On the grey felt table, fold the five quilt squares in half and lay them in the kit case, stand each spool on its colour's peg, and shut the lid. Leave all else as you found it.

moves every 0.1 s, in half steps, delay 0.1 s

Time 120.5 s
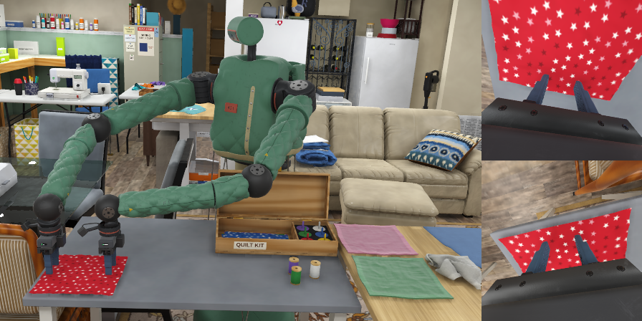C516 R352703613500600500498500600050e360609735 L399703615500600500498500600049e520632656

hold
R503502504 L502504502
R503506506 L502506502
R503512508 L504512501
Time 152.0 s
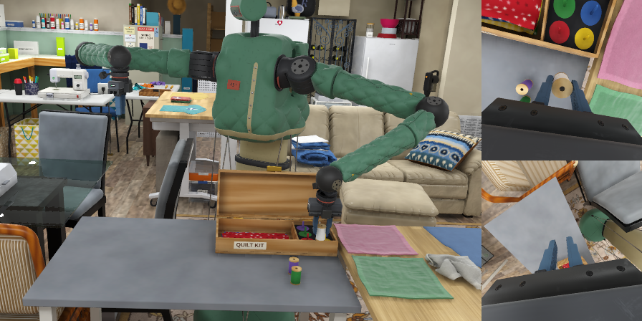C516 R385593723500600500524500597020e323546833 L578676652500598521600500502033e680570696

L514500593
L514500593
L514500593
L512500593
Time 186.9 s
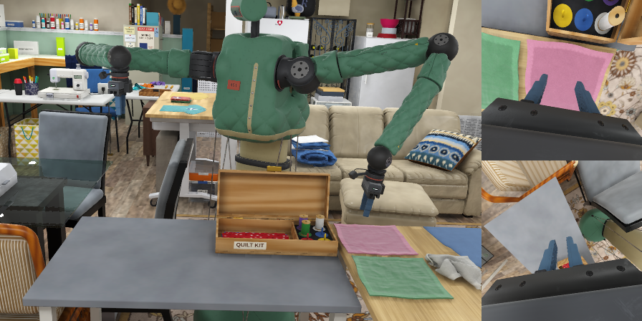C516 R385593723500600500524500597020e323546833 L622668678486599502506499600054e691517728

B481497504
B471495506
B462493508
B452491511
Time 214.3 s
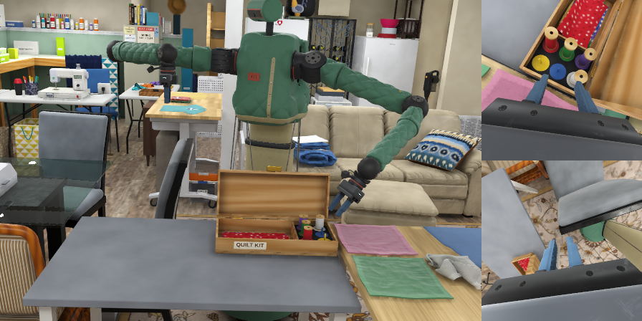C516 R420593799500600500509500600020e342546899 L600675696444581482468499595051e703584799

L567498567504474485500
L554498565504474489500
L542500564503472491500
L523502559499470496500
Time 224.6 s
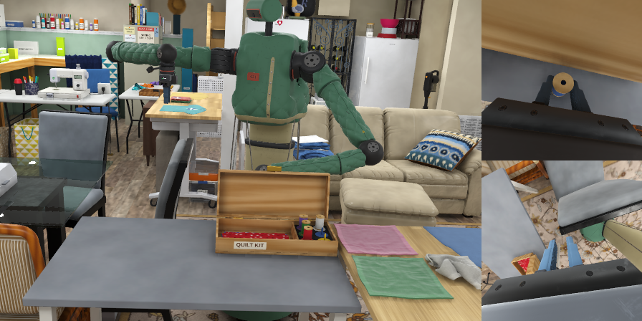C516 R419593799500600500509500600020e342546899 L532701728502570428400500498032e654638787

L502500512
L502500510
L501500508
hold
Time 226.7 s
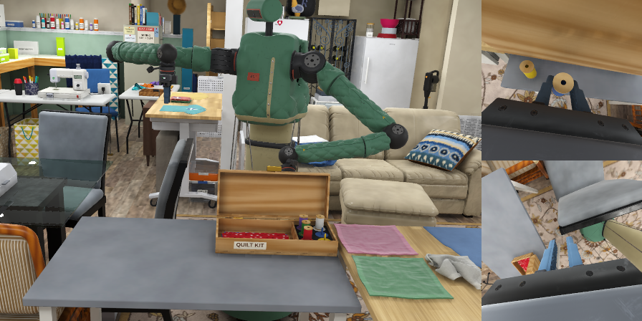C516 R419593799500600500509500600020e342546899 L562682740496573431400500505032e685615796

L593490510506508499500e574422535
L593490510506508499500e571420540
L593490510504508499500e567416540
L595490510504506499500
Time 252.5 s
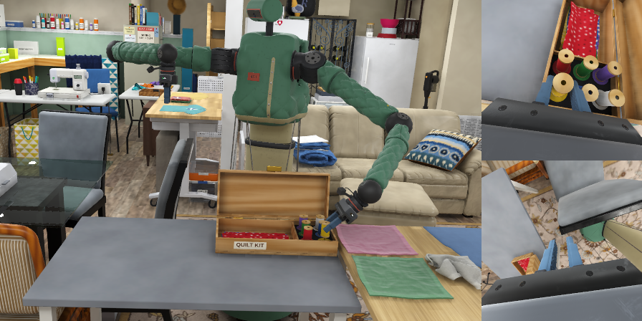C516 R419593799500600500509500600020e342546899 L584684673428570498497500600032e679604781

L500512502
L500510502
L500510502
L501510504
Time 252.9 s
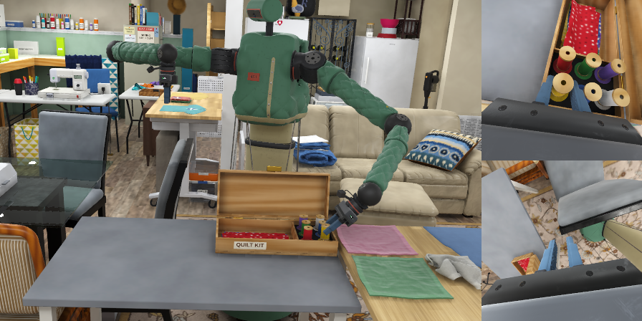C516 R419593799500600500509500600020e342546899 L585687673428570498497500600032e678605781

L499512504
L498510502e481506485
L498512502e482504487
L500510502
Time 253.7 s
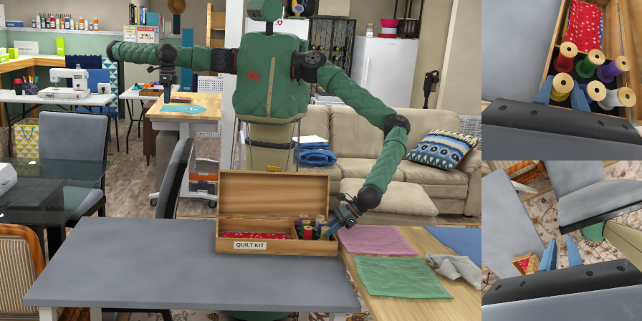C516 R419593799500600500509500600020e342546899 L585689673428570498497500600032e677606781

hold
hold
hold
L500500502500500500510
hold
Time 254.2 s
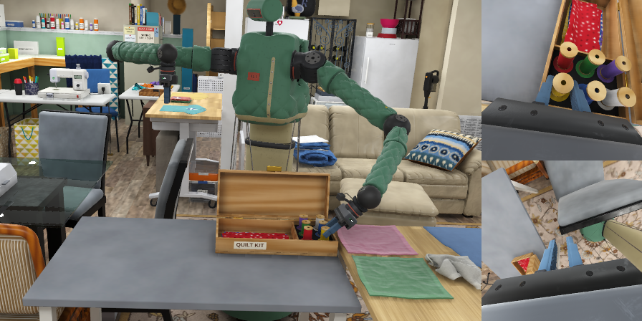C516 R419593799500600500509500600020e342546899 L585689673428570498497500600032e677606781

hold
hold
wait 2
L503494504
L507486503
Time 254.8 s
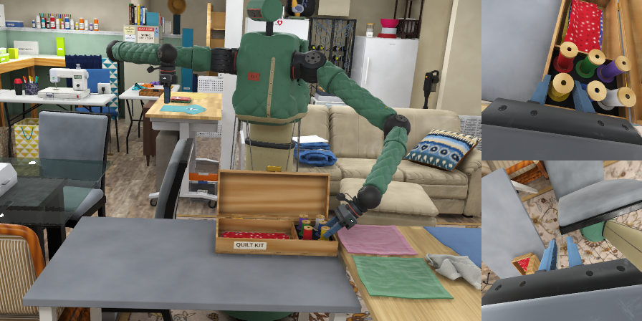C516 R419593799500600500509500600020e342546899 L585689673428570498497500600042e677606781

L512476502
L515468504
L519462503
L521458503
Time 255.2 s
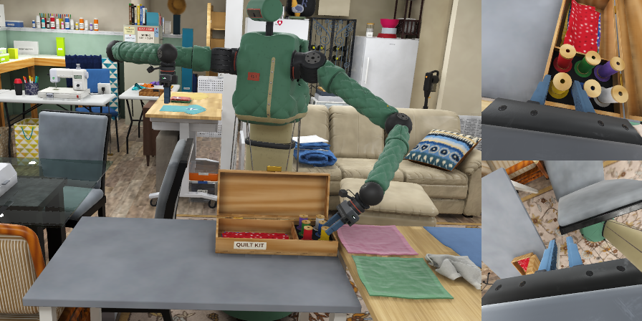C516 R419593799500600500509500600020e342546899 L587684674428570498497500600042e681602782

L523458505500502500500
L526456508499502496500
L528458514500500488500
L533458517499500482500e520454497
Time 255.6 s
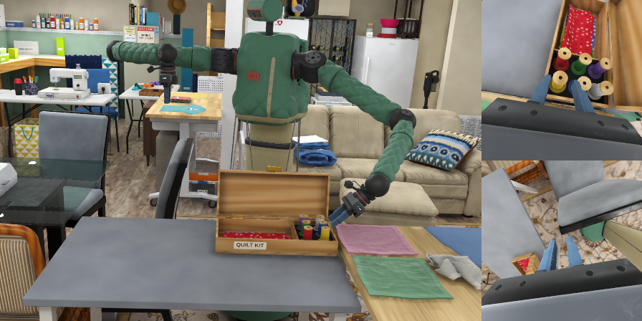C516 R420593799500600500509500600020e342546899 L592675675430571498498500600042e686597784

L535458519501500480500
L533460519501500482500
L525470516500500486500
L516482512500500490500
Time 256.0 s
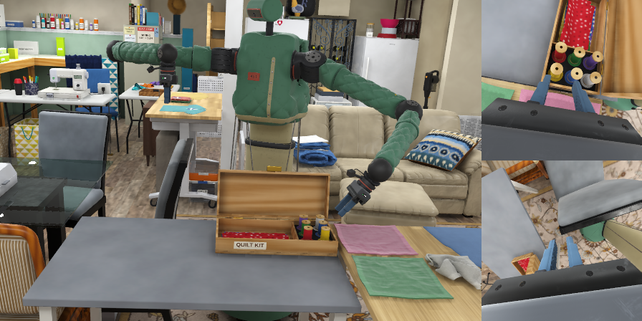C516 R420593799500600500509500600020e342546899 L599667678440580498498500600042e691588787

L507490507
hold
hold
hold
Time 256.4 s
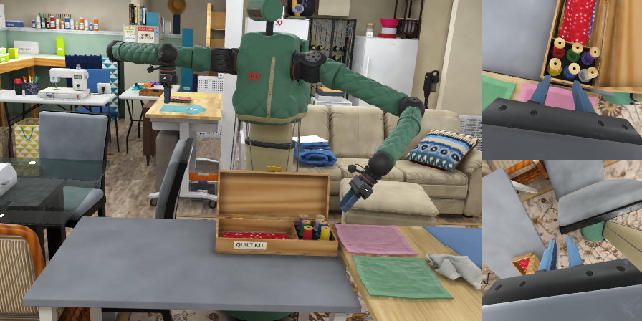C516 R420593799500600500509500600020e342546899 L601665679442582499498500600042e692587787

L495492507499504496540
L489482510499510494540
L482466515496518488540
L475454520496524484529
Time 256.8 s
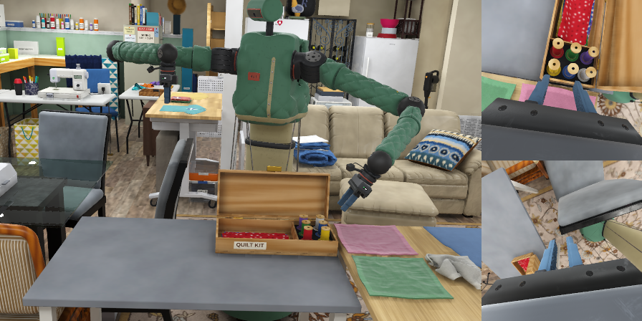C516 R420593799500600500509500600020e342546899 L599663680445583501502500600068e692585786

L471444525495528483500
L469440525495528481500
L469442525495528481500e477476467
L469442525495530481500e472474462
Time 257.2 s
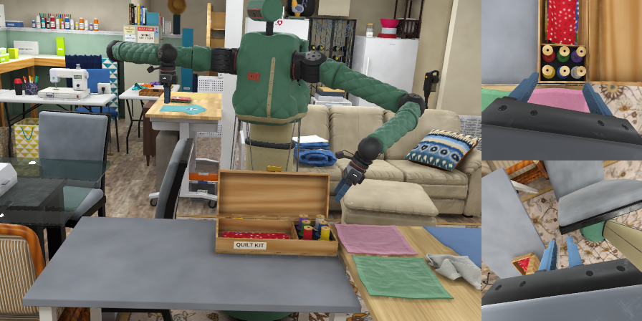C516 R419593799500600500509500600020e342546899 L594651684457590507522503598086e690580782

L469442525497530480500
L469446525495530481500
L466454528495530481500
L464464530494530485500
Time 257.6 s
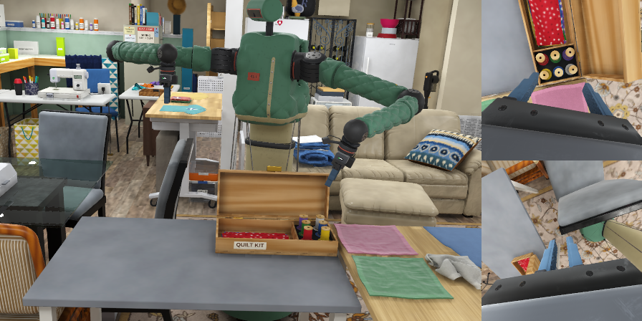C516 R419593799500600500509500600020e342546899 L587640689472595511542502591086e686576777

L457474535492532489500
L455484537491534493500
L453492540491534493500
L453494540491532493500
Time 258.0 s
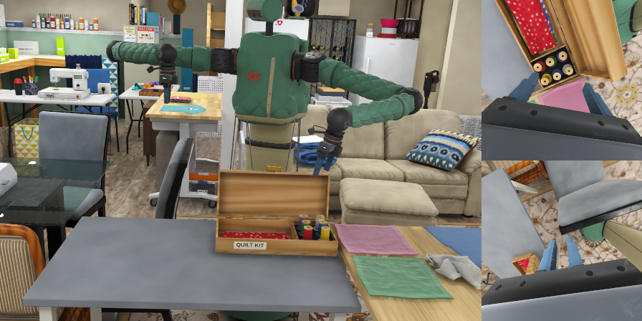C516 R419593799500600500509500600020e342546899 L578635696482598511563503578086e683575774

L451496540491534493500
L449498540491534495500e467500473
L451498540491534495500e467498473
L451496540491534495500e467498473
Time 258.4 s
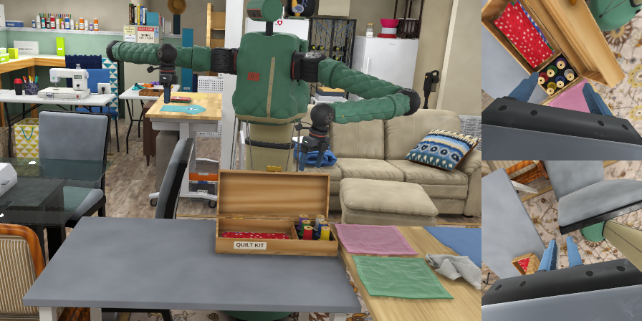C516 R419593799500600500509500600020e342546899 L568634704489599508579504561086e679575770

L449498540491534493500
L451496538489532494500
L451496538489532496500
L451498540491534495500
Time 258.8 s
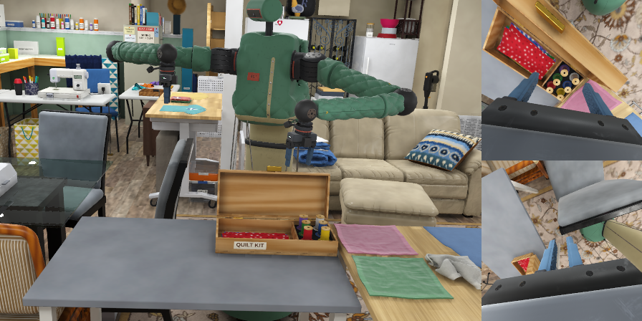C516 R419593799500600500509500600020e342546899 L558633711495600502592504539086e674575766

L453498540491534493500
L451498538491534493500
L453498538491534495500
L459502535491532495500
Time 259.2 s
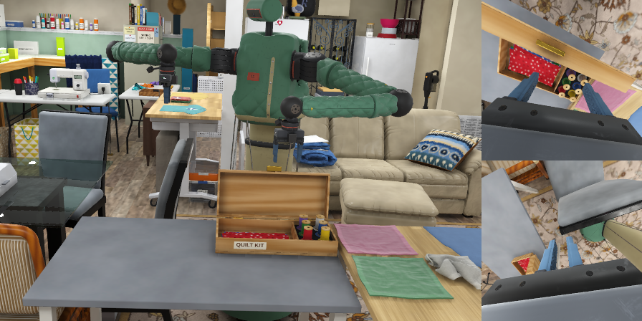C516 R419593799500600500509500600020e342546899 L547632719499600497599501515086e667576762

L470510529493522497500
L474516526
L483520523500504500500
L489522520e482506491
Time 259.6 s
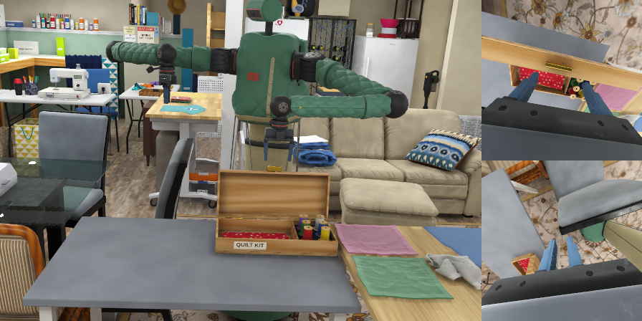C516 R419593799500600500509500600020e342546899 L540634725500600493600500502086e663578759

L494520513
L497514509
hold
hold
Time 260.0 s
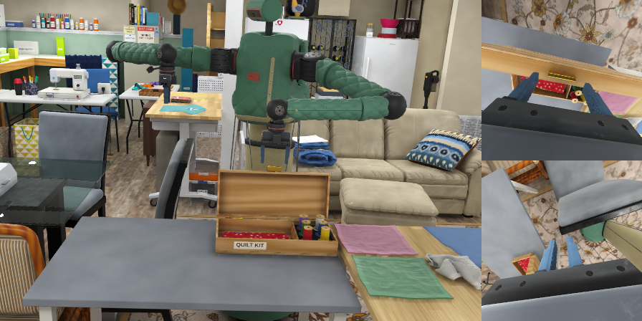C516 R419593799500600500509500600020e342546899 L539638727500600493600500502086e662579759

hold
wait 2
L506502501
hold
L504502501
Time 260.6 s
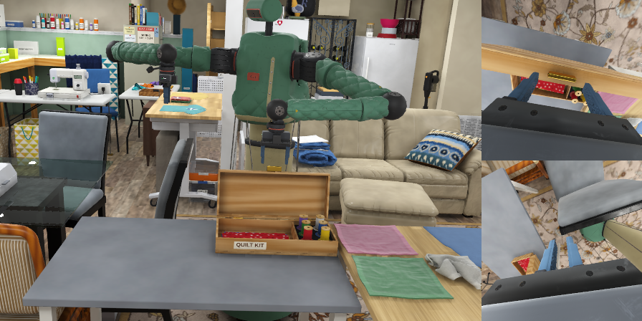C516 R419593799500600500509500600020e342546899 L539638727500600493600500502086e662579759

hold
hold
L502504502500500500496
L502506502
L502510502
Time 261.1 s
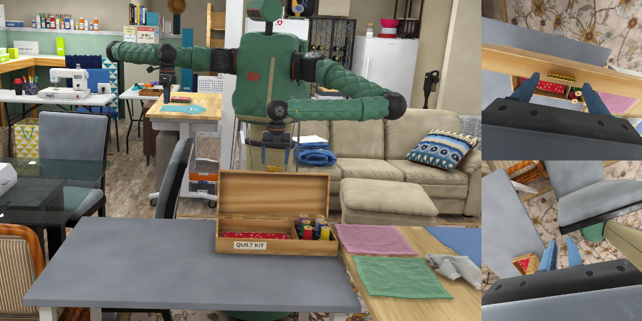C516 R419593799500600500509500600020e342546899 L539638727500600493600500502082e662579759

L502512502
L502514502498498500500
L502512502
L503512504500500500497
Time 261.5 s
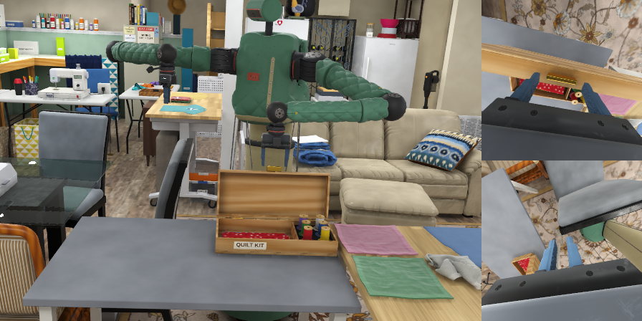C516 R419593799500600500509500600020e342546899 L539641727500600493600500502082e662580759

L502512502
L502512502
L502512502
L502512502
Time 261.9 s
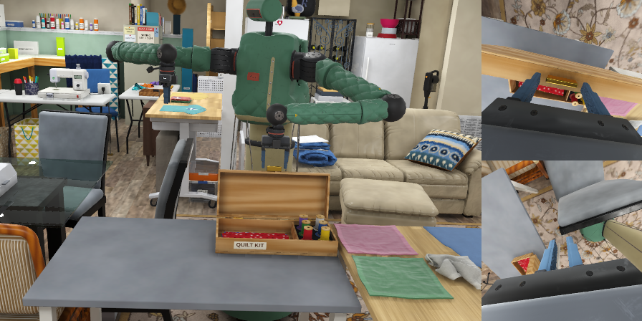C516 R419593799500600500509500600020e342546899 L539643727501600493600500502079e662581760

L502510502
L502508502
hold
hold
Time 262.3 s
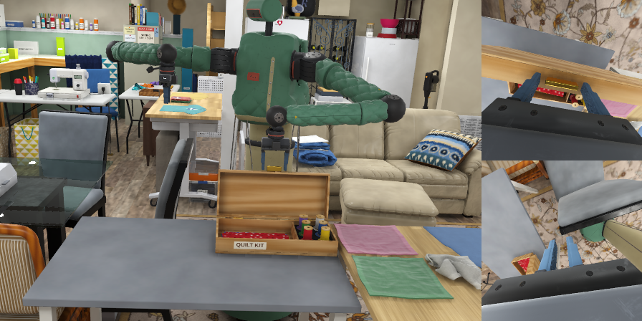C516 R419593799500600500509500600020e342546899 L539645727501600493600500502079e662582760

hold
L502500502500500502493
hold
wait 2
L502502502498500500493
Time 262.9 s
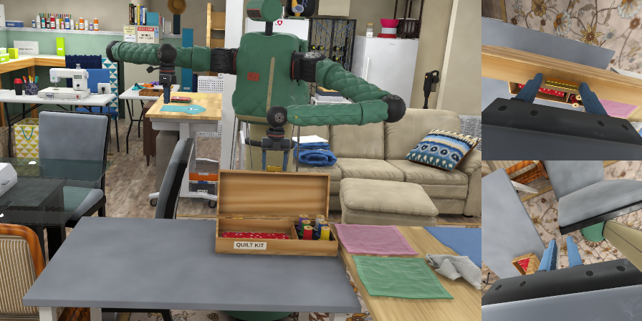C516 R419593799500600500509500600020e342546899 L539644727500600493600500502072e662582760

hold
L504502501500500500493
hold
L502500502500500500493
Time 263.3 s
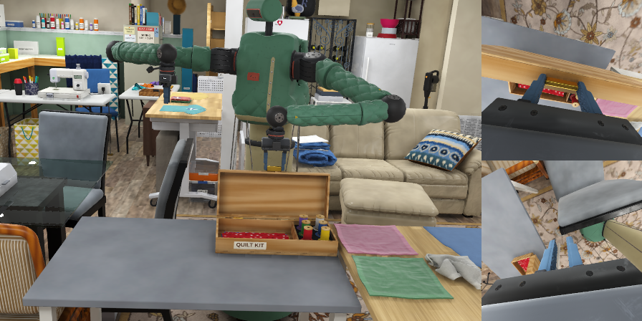C516 R419593799500600500509500600020e342546899 L539645727500600493600500502059e662582760

hold
hold
L502500502500500500504
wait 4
L503498493
L502496486504500501500
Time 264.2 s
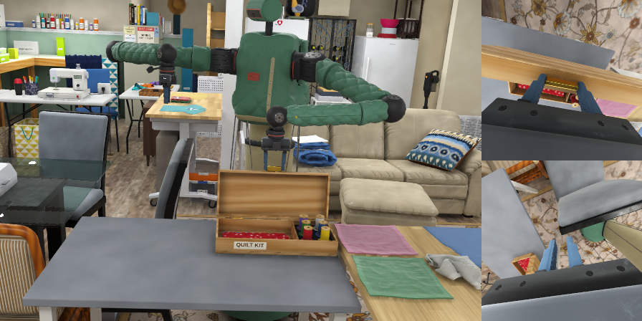C516 R419593799500600500509500600020e342546899 L539644727500600493600500502059e662582760

L502492475506500501500
L503490467506500501500
L504492461506500501500
L504492461506500501500
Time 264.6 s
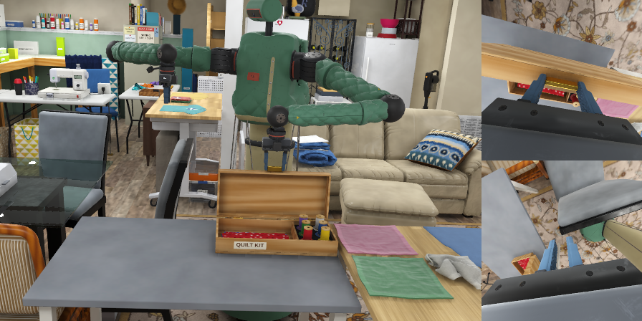C516 R419593799500600500509500600020e342546899 L539643720500600499600500502060e660581759

L504494461506500501500
L504496463506500501500
L504498461506500501500
L504500461506500501500e473494484
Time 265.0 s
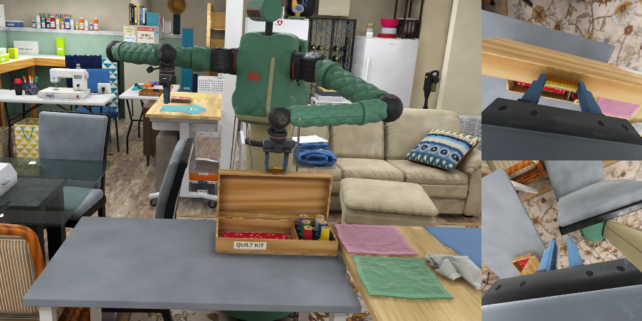C516 R419593799500600500509500600020e342546899 L539642712500600505600500503060e657581757

L502502461506500501500
L502502461506500501500
L502504463506500501500
L502506463506500501500
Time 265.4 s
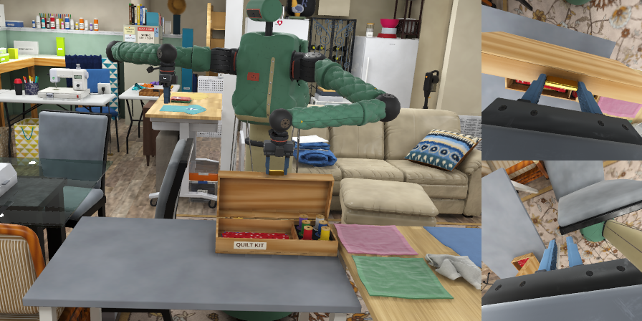C516 R419593799500600500509500600020e342546899 L540642704500599511600500503060e653580755

L503506469504500499500
L503504479502500500500
L502502490
hold
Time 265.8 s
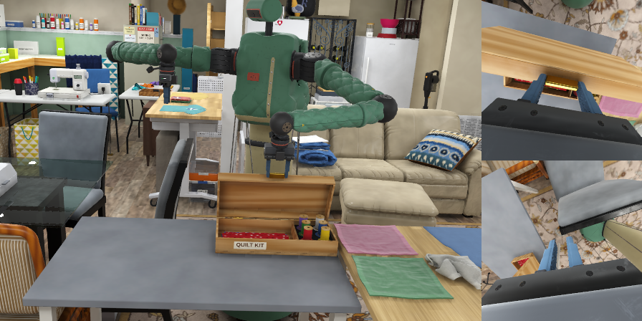C516 R419593799500600500509500600020e342546899 L540643699500599515600500503060e651581754

hold
L502500502
hold
L501502494500500500500
L502506486502500500500
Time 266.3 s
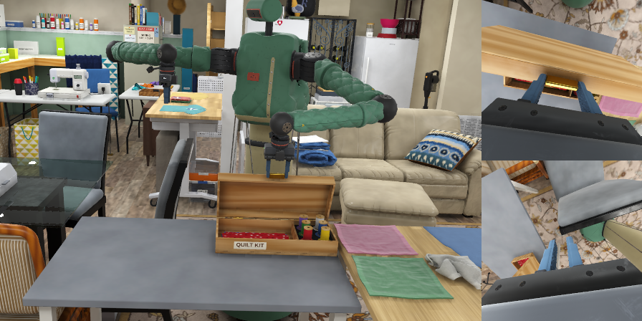C516 R419593799500600500509500600020e342546899 L540643699500599515600500503059e651581753

L502508475504500499500
L501512467504500501500
L501514465506500501500
L501516465
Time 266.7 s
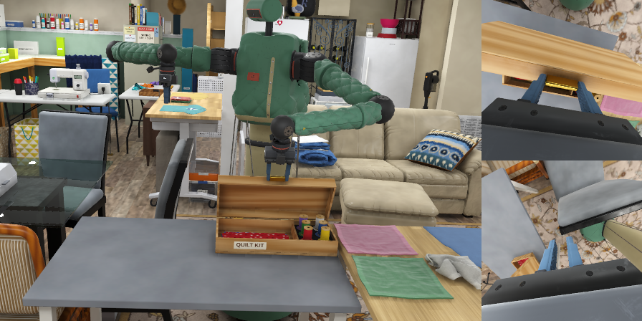C516 R419593799500600500509500600020e342546899 L540645693499598519600500503060e646582752

L501516465502500500500
L501518467
L501518467500500500500e463498485
L501520467e461500486
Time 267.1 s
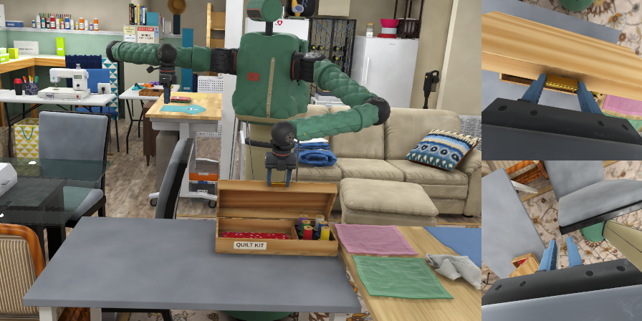C516 R419593799500600500509500600020e342546899 L540649685499598522600500503060e642583750

L501522469500500500500
L501522469
L501524469
L501526469500502500500
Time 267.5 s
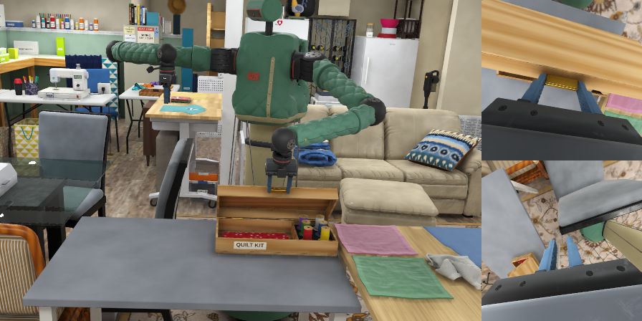C516 R419593799500600500509500600020e342546899 L540653679499597522600500503060e637584749

L502526473
L500528474500500500500
L500528476
L500530476
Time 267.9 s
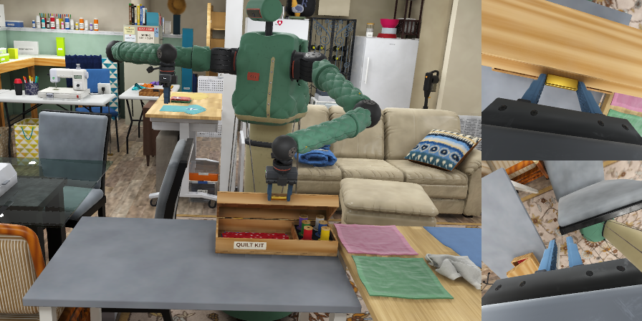C516 R419593799500600500509500600020e342546899 L540658673499597524600500503060e632586748

L501532478500500500500
L501532478
L501534480
L501534480500500500500
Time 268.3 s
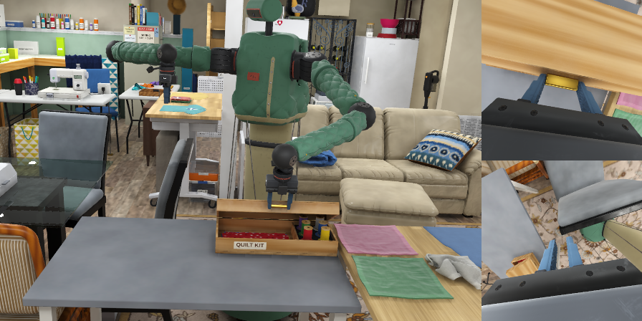C516 R419593799500600500509500600020e342546899 L541665668499597524600500503060e626589747

L501534482
L500534484
L500536486500500500500e450512493
L500536488e448510492
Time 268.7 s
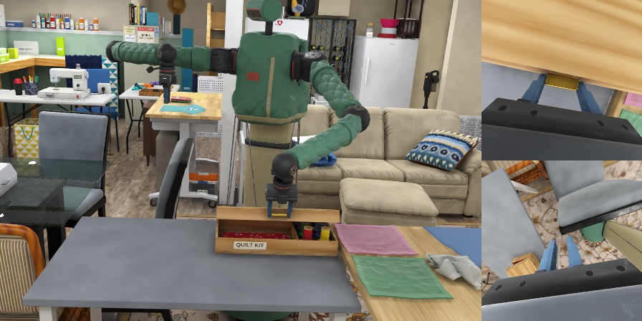C516 R419593799500600500509500600020e342546899 L541672664499597525600500503060e621592746

L500530490
L501524494
hold
hold
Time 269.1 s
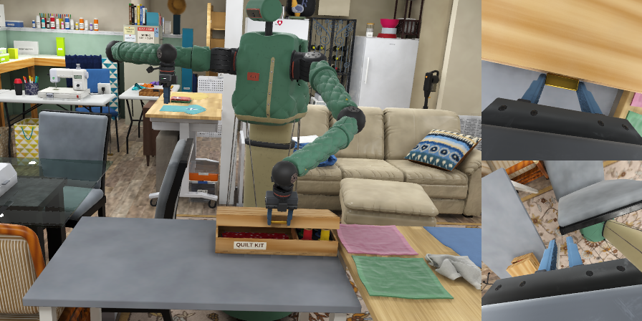C516 R419593799500600500509500600020e342546899 L541676662499597526600500503060e617593746

hold
L500504502
L499506504500502500500
L499510504
L498512502
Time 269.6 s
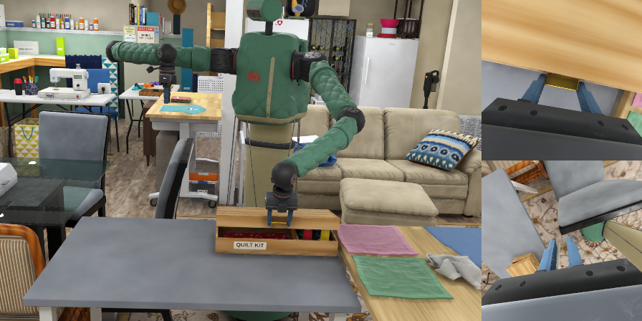C516 R419593799500600500509500600020e342546899 L541677662499597526600500503060e617594746

L498514502
L498512502
L499512504
L499512504
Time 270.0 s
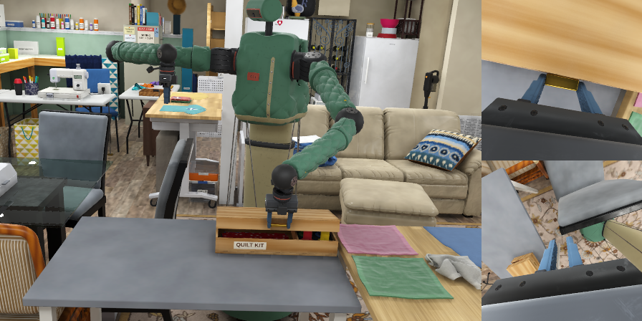C516 R419593799500600500509500600020e342546899 L541679661499597526600500502060e615595746

L498514502
L498514502
L499512504
L499512504502502500500
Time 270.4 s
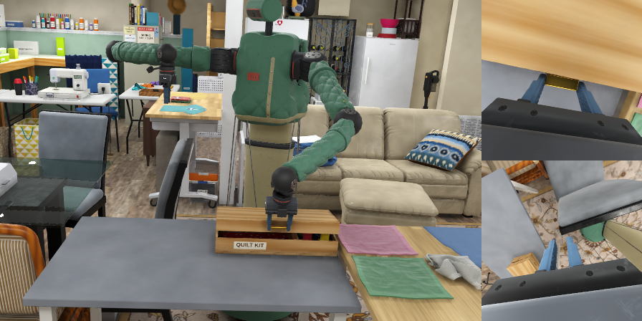C516 R419593799500600500509500600020e342546899 L541681661499597526600500502060e614596746

L499514504
L498514502
L499514504
L499512504
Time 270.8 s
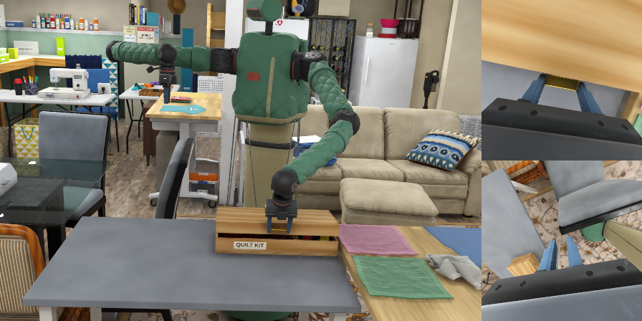C516 R419593799500600500509500600020e342546899 L541683660499596527600500502060e612597746

L499512504
L499512504
L499514504
L499514504
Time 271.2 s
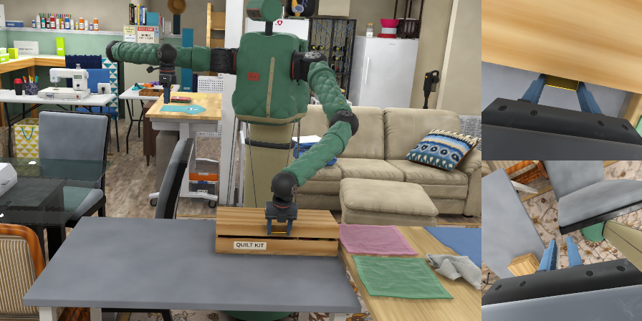C516 R419593799500600500509500600020e342546900 L541685660499596527600500502060e611598746

L499512504
L499512504
L499512504
L499510504
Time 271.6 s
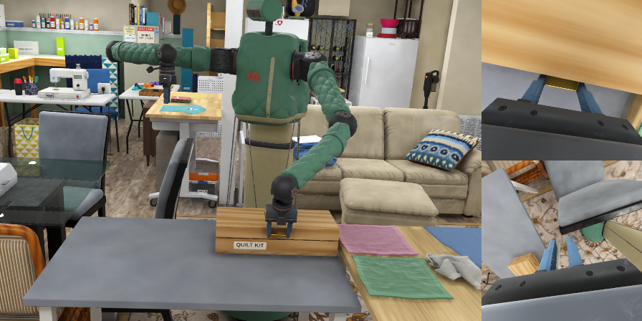C516 R419593799500600500509500600020e342546899 L541688659499596527600500502060e609599747

hold
hold
hold
L502500502500500500500
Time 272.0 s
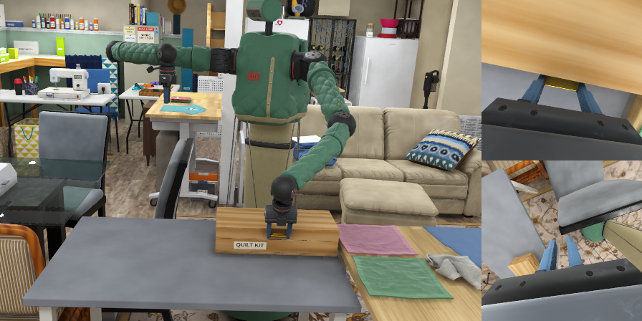C516 R419593799500600500509500600020e342546899 L541688659499596527600500502059e609599747

hold
hold
hold
L503500504
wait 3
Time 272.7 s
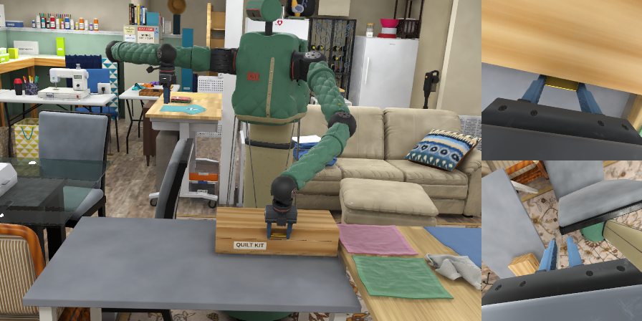C516 R419593799500600500509500600020e342546899 L541688659499596527600500502059e609599747

hold
hold
hold
hold
L503500504500500500525
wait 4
